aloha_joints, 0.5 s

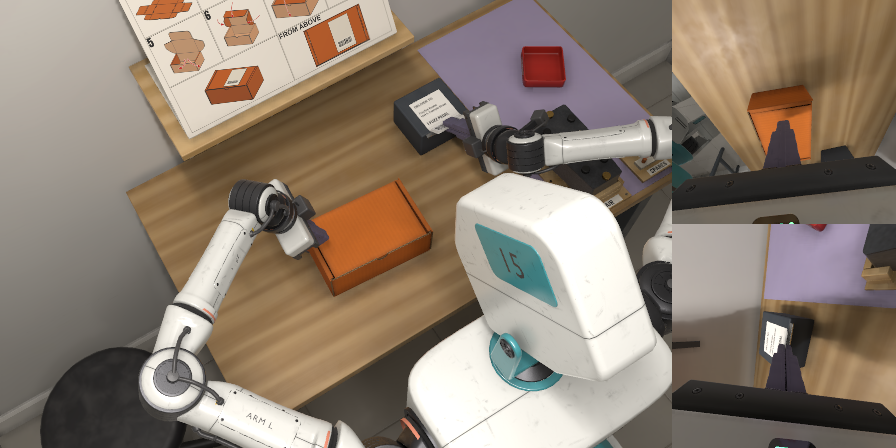R joints 90 62 -100 121 -146 61 -13, 584 -259 94, 79 0 -62, -62 0 -79, 0. L joints 112 40 -107 96 -60 68 -45, 488 104 135, 3 -38 -93, 100 -6 5, 0. Torso joints 297. Base. Camera -84 313 1341, 43 -18 -89, -51 -86 -7
[1.962, 0.702, -1.876, 1.670, -1.050, 1.181, -0.786, 0.00, 1.576, 1.080, -1.744, 2.118, -2.546, 1.067, -0.222, 0.00, 0.297, 0.000, 0.000, 0.000]

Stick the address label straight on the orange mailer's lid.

[1.961, 0.702, -1.876, 1.670, -1.051, 1.180, -0.787, 0.00, 1.755, 1.070, -1.680, 2.177, -2.320, 1.201, -0.296, 0.00, 0.297, 0.000, 0.000, 0.000]
